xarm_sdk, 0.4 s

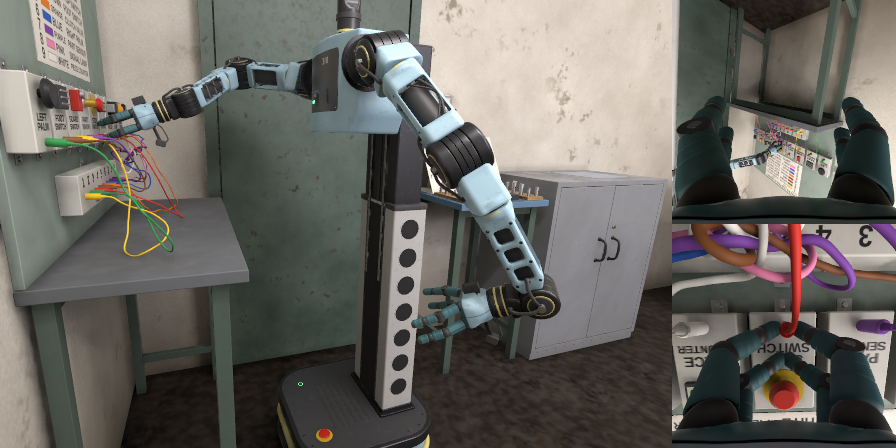R 649 -216 1089, 94 -1 -35, 1 100 1, 8, tips 19 -10 129, 19 14 130, -19 5 128, -19 -4 128. L 1 365 724, 64 -67 -39, 68 72 -12, 112, tips 19 66 131, 19 -66 131, -19 -66 131, -19 66 131. Base. Camera 467 991 1101, -36 -90 -24, -93 37 2
right.set_servo_cartesian([649.0, -216.0, 1088.9, 178.9, 69.5, 178.3])
right.set_gripper_position(58)
right.move_thumb(19.4, -9.6, 128.5)
right.move_index(18.6, 14.2, 129.8)
right.move_middle(-18.6, 5.1, 128.3)
right.move_ring(-18.6, -4.4, 128.4)
left.set_servo_cartesian([0.5, 365.3, 723.9, -162.5, 66.1, 152.8])
left.set_gripper_position(850)
left.move_thumb(18.6, 66.0, 131.1)
left.move_index(18.6, -66.1, 131.0)
left.move_middle(-18.6, -66.1, 131.0)
left.move_ring(-18.6, 66.1, 131.1)
base.move(0.0, 0.0, 0.0)

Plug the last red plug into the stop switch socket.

right.set_servo_cartesian([658.1, -219.1, 1089.9, 178.9, 71.3, 177.7])
right.set_gripper_position(0)
right.move_thumb(18.9, 12.1, 116.0)
right.move_index(18.6, -20.3, 108.3)
right.move_middle(-18.6, -24.7, 107.2)
right.move_ring(-18.6, 25.7, 106.3)
left.set_servo_cartesian([2.2, 365.3, 723.9, -162.4, 65.9, 152.9])
left.move_thumb(18.6, 66.1, 131.0)
left.move_ring(-18.6, 66.1, 131.0)
base.move(0.1, 0.0, 0.0)
